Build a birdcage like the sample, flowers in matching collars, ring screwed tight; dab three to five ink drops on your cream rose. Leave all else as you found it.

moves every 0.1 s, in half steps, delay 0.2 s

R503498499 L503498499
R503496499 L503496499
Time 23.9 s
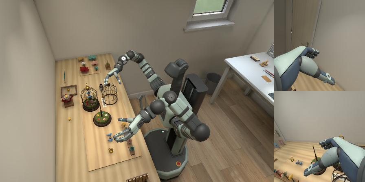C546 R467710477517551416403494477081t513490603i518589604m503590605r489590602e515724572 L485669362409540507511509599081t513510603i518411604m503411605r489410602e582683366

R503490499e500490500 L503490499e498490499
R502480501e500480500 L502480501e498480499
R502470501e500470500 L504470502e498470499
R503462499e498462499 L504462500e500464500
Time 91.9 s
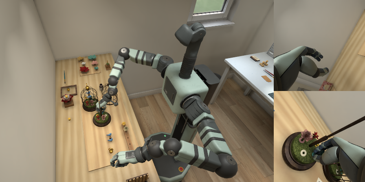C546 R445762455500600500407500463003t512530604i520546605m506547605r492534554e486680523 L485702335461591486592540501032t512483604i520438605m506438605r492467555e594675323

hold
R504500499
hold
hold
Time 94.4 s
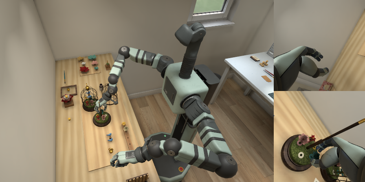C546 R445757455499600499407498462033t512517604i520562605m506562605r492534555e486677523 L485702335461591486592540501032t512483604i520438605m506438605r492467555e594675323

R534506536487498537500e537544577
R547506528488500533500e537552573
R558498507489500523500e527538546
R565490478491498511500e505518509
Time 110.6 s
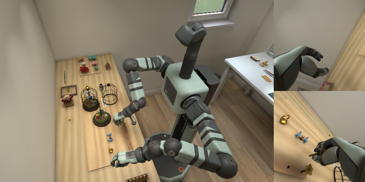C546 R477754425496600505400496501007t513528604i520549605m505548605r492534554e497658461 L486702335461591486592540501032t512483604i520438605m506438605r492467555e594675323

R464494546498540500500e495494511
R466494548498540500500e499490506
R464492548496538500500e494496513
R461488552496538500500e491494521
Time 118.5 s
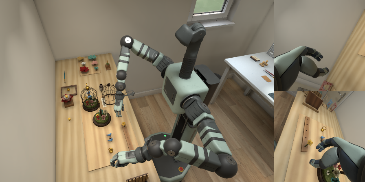C546 R482748442514599509471512405036t513515605i520564605m505564605r492534556e490653516 L485702335461591486592540501032t512483604i520438605m506438605r492467555e594675323

R521506460486474514500
R515504478491486509500
R507502493
hold
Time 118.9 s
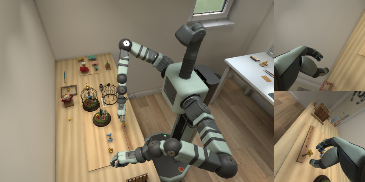C546 R486749432502600501495501400036t513515605i520564605m505564605r492534556e488656512 L485702335461591486592540501032t512483604i520438605m506438605r492467555e594675323

R502498502500500500500
hold
R500506498500500502500
R499522494
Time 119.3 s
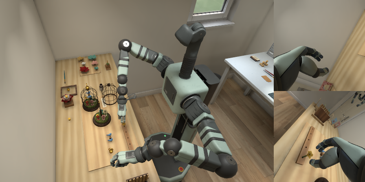C546 R486749431501600500496500400036t513515605i520564605m505564605r492534556e488657511 L485702335461591486592540501032t512483604i520438605m506438605r492467555e594675323

R499536492
R501546494
R502546498500500502500
R504540502
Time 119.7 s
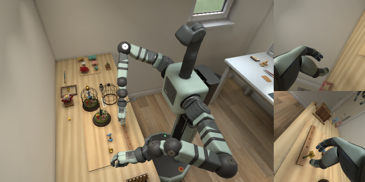C546 R486755429500600500496500400036t513515605i520564605m505564605r492534556e486659508 L485702335461591486592540501032t512483604i520438605m506438605r492467555e594675323

R503532504
R503526506500500500500
R503520506e496520503
R503514504
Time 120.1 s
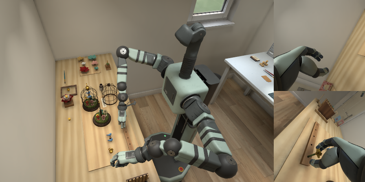C546 R486763429499600500496500400036t513515605i520564605m505564605r492534556e484666505 L485702335461591486592540501032t512483604i520438605m506438605r492467555e594675323

R501508504
hold
R502500502
Rt500502500i500498500m500498500
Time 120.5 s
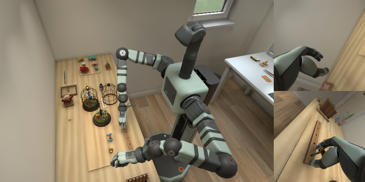C546 R487766430500600500496500400036t513515605i520564605m505564605r492534556e483669506 L485702335461591486592540501032t512483604i520438605m506438605r492467555e594675323

Rt500505500i500495500m500495500
Rt500505500i500495500m500495500
Rt500505500i500495500m500495500
Rt500504500i500495500m500495500
Rt500504500i500495500m500495500
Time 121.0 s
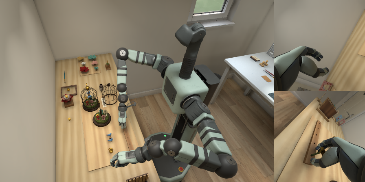C546 R487766430500600500496500400027t513519605i520559605m505559605r492534556e483669505 L485702335461591486592540501032t512483604i520438605m506438605r492467555e594675323

Rt500504500i500495500m500495500
Rt500504500i500495500m500495500
Rt500505500i500494500m500495500
Rt500505500i500495500m500495500
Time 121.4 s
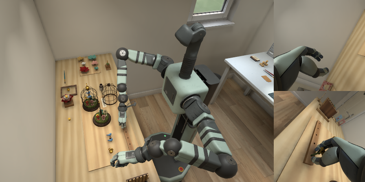C546 R487766430500600500496500400016t513524605i520553606m505553605r492534556e483669505 L485702335461591486592540501032t512483604i520438605m506438605r492467555e594675323

Rt500505500
Rt500502499m500499499r500500499
Rt500501499i500498499m500499499
Rt500501500i500499500m500501500
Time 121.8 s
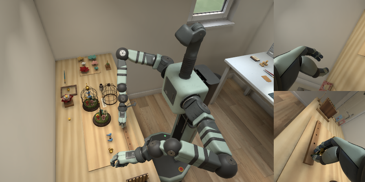C546 R487766430500600500496500400005t513530605i520547606m505547605r492534556e483669505 L485702335461591486592540501032t512483604i520438605m506438605r492467555e594675323

Ri500499500m500500501
hold
Rm500499500r500500499
Rt500501500
R501498504
